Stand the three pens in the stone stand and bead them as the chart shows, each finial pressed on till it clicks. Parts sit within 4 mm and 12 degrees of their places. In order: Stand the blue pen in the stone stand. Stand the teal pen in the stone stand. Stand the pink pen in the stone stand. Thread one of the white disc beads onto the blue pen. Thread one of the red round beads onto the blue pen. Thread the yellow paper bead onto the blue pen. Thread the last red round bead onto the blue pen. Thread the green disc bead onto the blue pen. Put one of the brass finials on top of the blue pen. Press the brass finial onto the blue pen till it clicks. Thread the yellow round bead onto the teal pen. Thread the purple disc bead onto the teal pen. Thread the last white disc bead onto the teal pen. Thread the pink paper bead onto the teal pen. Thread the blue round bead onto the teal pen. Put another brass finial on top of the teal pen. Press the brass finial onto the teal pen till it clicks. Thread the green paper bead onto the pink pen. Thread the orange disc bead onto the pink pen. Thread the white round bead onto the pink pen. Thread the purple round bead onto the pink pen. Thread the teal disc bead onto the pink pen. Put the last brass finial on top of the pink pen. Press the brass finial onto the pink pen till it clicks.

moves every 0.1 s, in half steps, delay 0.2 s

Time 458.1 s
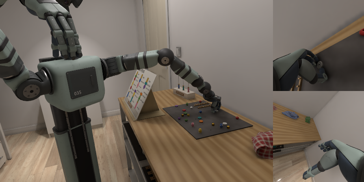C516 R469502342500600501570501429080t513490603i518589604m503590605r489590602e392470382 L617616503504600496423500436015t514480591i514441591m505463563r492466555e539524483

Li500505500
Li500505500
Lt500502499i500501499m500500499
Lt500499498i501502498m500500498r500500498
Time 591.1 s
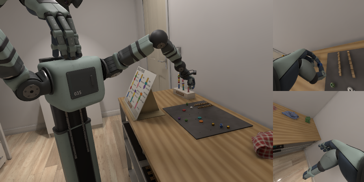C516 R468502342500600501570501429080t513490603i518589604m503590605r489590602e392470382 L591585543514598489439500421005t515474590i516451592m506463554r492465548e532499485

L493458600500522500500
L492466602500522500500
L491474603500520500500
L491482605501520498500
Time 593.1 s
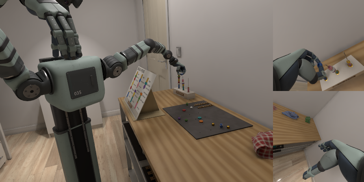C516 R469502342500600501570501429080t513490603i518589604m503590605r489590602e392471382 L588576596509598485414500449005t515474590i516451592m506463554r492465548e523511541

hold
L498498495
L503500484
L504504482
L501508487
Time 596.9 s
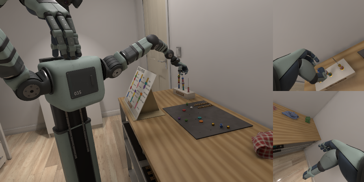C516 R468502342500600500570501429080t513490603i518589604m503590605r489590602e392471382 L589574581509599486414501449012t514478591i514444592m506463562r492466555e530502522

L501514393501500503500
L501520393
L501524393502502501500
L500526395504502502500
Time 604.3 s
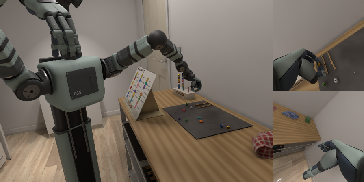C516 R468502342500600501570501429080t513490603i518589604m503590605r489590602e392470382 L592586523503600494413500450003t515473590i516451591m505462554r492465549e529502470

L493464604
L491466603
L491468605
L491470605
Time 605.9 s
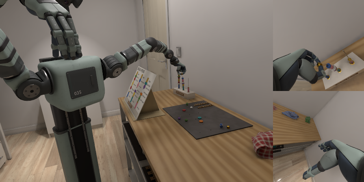C516 R469502342500600501570501429080t513490603i518589604m503590605r489590602e392470381 L587576597504600493414500450003t515473590i516451591m505462554r492465549e525509537

L497498501
hold
L500500496502500501500
L502504486
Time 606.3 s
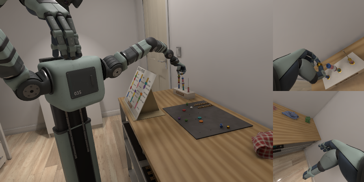C516 R468502342500600501570501429080t513490603i518589604m503590605r489590602e392470382 L587576597504600494414500450003t515473590i516451591m505462554r492465549e525509536

L504506482502500501500
L500510489
L497510497
L496508500
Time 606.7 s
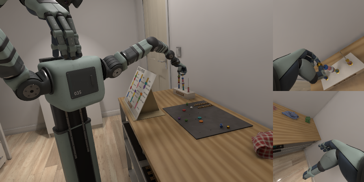C516 R469502342500600501570501429080t513490603i518589604m503590605r489590602e392470382 L589577594503600495414500450003t515473590i516451591m505462554r492465549e527509534

L497506501
L497506501
L498506499
L502502501
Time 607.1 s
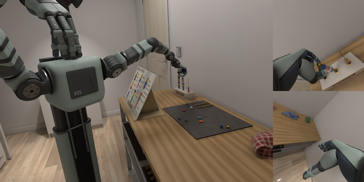C516 R468502342500600500570501429080t513490603i518589604m503590605r489590602e392470382 L588580594503600495414500450003t515473590i516451591m505462554r492465549e527510534

L504498502
L504498502
L502498501
hold
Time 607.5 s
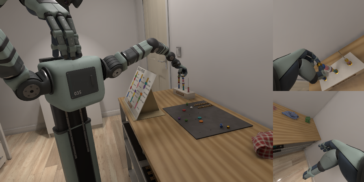C516 R469502342500600501570501429080t513490603i518589604m503590605r489590602e392470382 L589580594503600495414500450003t515473590i516451591m505462554r492465549e527510534

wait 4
L496498498
hold
hold
hold
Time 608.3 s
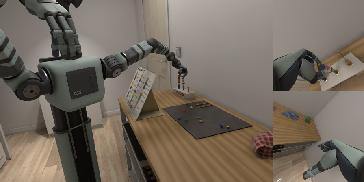C516 R469502342500600501570501429080t513490603i518589604m503590605r489590602e392470382 L590580594503600495414500450003t515473590i516451591m505462554r492465549e527511535

Lt501498499i500502499
Lt500499500i500501500
Lt500501500i500499500
hold
Lt500502500i500499500
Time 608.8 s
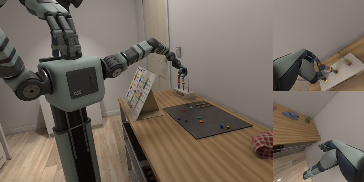C516 R469502342500600501570501429080t513490603i518589604m503590605r489590602e392470382 L590580594503600495414500450004t515473590i515451592m505462554r492465549e527511535

Li500499500
Lt500502500i500498500
Li500497500m500500501r500500501
L496496500t500500501m500501504r500501504
Li499498500m500500505r500501505
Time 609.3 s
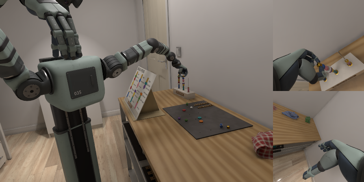C516 R469502342500600501570501429080t513490603i518589604m503590605r489590602e392470382 L590580594503600495414500450007t515475590i516449592m505462554r492465549e527511535

L498488499502500501500t500499500m500500505r500501504
L498476499505500504500m500500504r500500503
L496470500507500505500m500501503
L488476503507498503500m500500501
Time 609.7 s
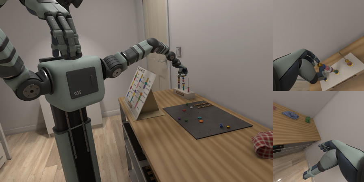C516 R469502342500600501570501429080t513490603i518589604m503590605r489590602e392470382 L590579594503600496414500450008t515475591i515446592m505463560r492466554e527510534

L488486503505498502500m500500501
L492494503
hold
hold
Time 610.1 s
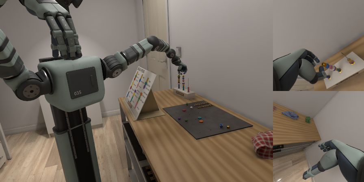C516 R468502341500600501570501429080t513490603i518589604m503590605r489590602e392470382 L588575595500600500414500449008t515475590i515446592m505463562r492466555e528507531

hold
L496498498500502500500t500497500i501503500
L499498497t500496500i501505500
L500500500
L500502500i500503500
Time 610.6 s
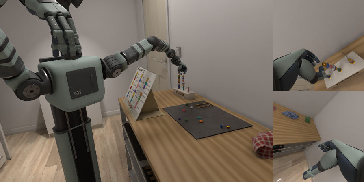C516 R469502342500600500570501429080t513490603i518589604m503590605r489590602e392470382 L588575595500600500414500449007t515474590i515446592m505463562r492466555e528508531

Lt500499500
L498500499t500501499i500502499
L498500499t500494497i501508496m500500499r500500499
L498500499t500499500i500501500m500500501r500500501
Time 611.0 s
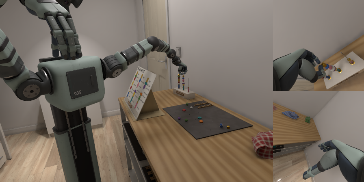C516 R469502342500600501570501429080t513490603i518589604m503590605r489590602e392470382 L589576595500600500414500450001t515471590i515451592m505463562r492466555e528508532

L498502499t500496499i500503499m500500499r499500500
L498504499t499501502i499496502m500500501r500500501
L497504501t500501501
L497506501
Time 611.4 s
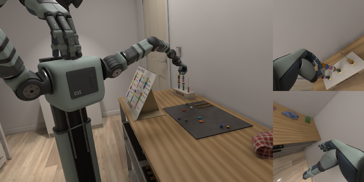C516 R469502342500600501570501429080t513490603i518589604m503590605r489590602e392470382 L589576595500600500414500450000t515468589i516455590m505463562r492466555e528508532

L495504498
L493504497
L495508498t500501501
L496510500
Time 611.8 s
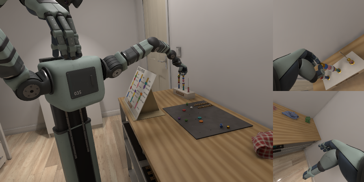C516 R468502342500600501570501429080t513490603i518589604m503590605r489590602e392470382 L589577595500600500414500450000t515469590i515452591m505463563r492466556e528509532

L495514502
L495518502
L495520502
L494522504t500497499i500503499m500500499r500500499
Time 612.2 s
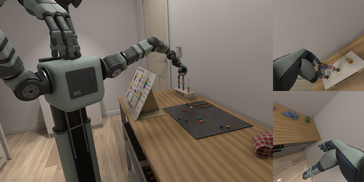C516 R468502341500600501570501429080t513490603i518589604m503590605r489590602e392470382 L589578594500600501414500450000t515469589i515452591m505463563r492466556e528509531

Lt500497500m500500497r500500498
Lr500500497
L497514503
L497508503m500500499
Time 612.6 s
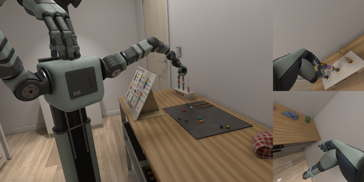C516 R468502341500600501570501429080t513490603i518589604m503590605r489590602e392470382 L589578594501600501413501450000t515469588i515451590m506463561r492466555e529509531

L499502502
L499496502
L497490501
L496484500
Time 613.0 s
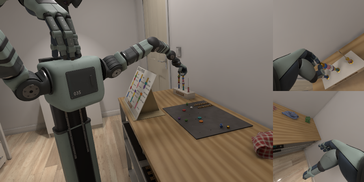C516 R468502342500600501570501429080t513490603i518589604m503590605r489590602e392470382 L589578594500600500414500450000t515469589i515451591m506463559r492466553e528509531

L493482501t500498499i500502499e502500496
L492486503t500503501i500498502m500501503r500500503
L495492502
Lm500500502
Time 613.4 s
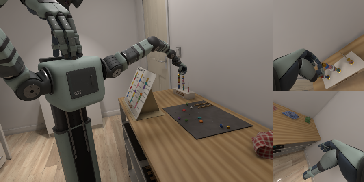C516 R469502342500600500570501429080t513490603i518589604m503590605r489590602e392470382 L588576595500600500414500450000t515466589i516454590m506463559r492466552e528508531

Lm500499501
hold
Li499499500
L495494487t500504501i499496500
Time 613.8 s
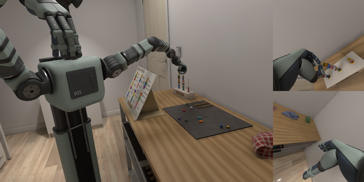C516 R469502342500600501570501429080t513490603i518589604m503590605r489590602e392470382 L588575595500600500414500450000t515470590i516452592m506464562r492466555e528508531

L492490468496502498500t500507501i499492500
L491490441495502496500t500507501
L485494419493504495500t500505500
L483502405491504496500
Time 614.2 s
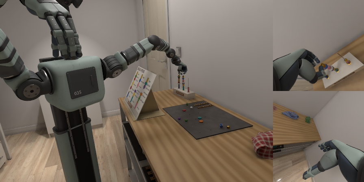C516 R469502342499600500570501429080t513490603i518589604m503590605r489590602e392470382 L587574590500600498413500450007t515474591i515446592m506463562r492466555e529506528

L484512403491504496500
L481526409491504496500
L481540415489506495500
L479554423489504495500
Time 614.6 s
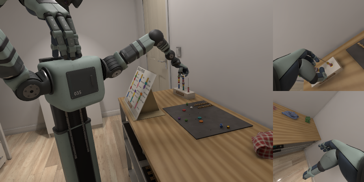C516 R468502341500600501570501429080t513490603i518589604m503590605r489590602e392470382 L584577568504600492412500453011t515478591i515444592m506463562r492466555e532499509

L481564430489504495500
L480568432489504495500
L481570435491504496500
L484568443493504497500e514530489
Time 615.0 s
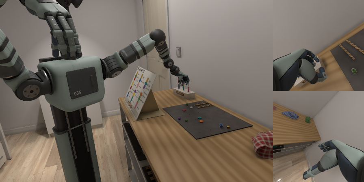C516 R469502342500600500570501429080t513490603i518589604m503590605r489590602e392470382 L581588553507599485410500456012t515478591i515444592m506463562r492466555e533500504

L489562456495502498500
L494552469496502498500
L499534482
L499518493
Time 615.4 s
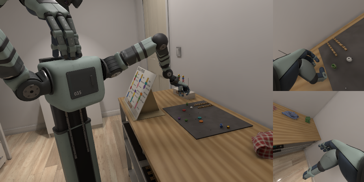C516 R469502342500600501570501429080t513490603i518589604m503590605r489590602e392471382 L579603541509598480409500458012t515478591i515444592m506463562r492466555e536505502

hold
hold
L501510492
L505526483
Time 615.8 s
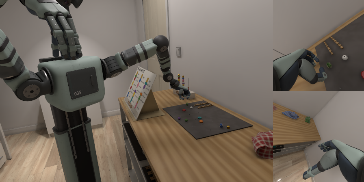C516 R469502342500600500570501429080t513490603i518589604m503590605r489590602e392470382 L579607540509597480409500459012t515478591i515444592m506463562r492466555e537508503

L505530483
L506526487
L502522490
L499518493
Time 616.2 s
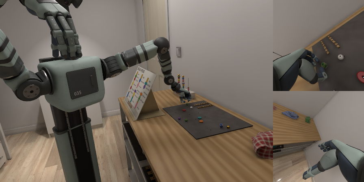C516 R469502342500600501570501429080t513490603i518589604m503590605r489590602e392470382 L581612537509597480409500459012t515478591i515444592m506463562r492466555e537510502

L499510497
hold
hold
hold
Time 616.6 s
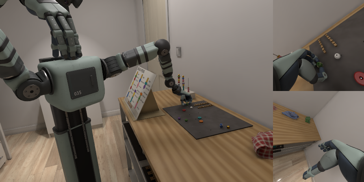C516 R469502342500600501570501429080t513490603i518589604m503590605r489590602e392470382 L581615536509597480409500459012t515478591i515444592m506463562r492466555e538513502

Lt500496500i500504500
Lt500495500i500505500
Li501505500
Li501506500
Li501506500
Lt500501499i500502499
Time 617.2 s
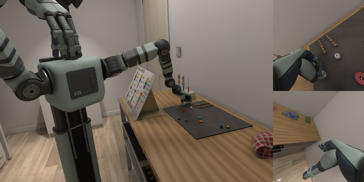C516 R469502342500600501570501429080t513490603i518589604m503590605r489590602e392470382 L581615536509597480409500459005t515474591i515448592m506463562r492466555e538513502

Lt500498497i500502497m500500497r500500497
hold
Lt501495498i501504498
Lm500500497r500500498
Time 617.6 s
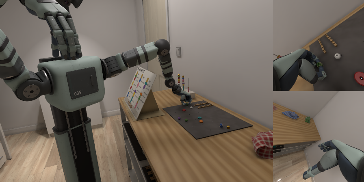C516 R469502342500600501570501429080t513490603i518589604m503590605r489590602e392470382 L581615536509597480409500459005t514474590i515451591m506463561r492466554e538513502

Lr500500498
Lm500500497r500500498
Lm500500497r500500498
L496494498
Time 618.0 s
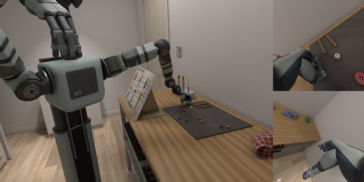C516 R469502342500600501570501429080t513490603i518589604m503590605r489590602e392470382 L581615536509597480409500459004t515474590i516451591m506463557r492466551e538513502

L496486498
L497472501m500499499r499499499
L498454504
L503436517
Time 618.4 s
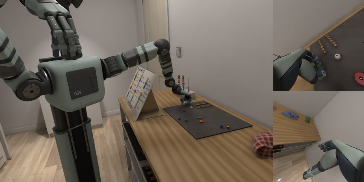C516 R469502342499600501570501429080t513490603i518589604m503590605r489590602e392470382 L581614536509598480409500459004t515474590i516451591m506463555r492466550e538512502

L510422537
L514416557500498500500
L517418571
L519420576
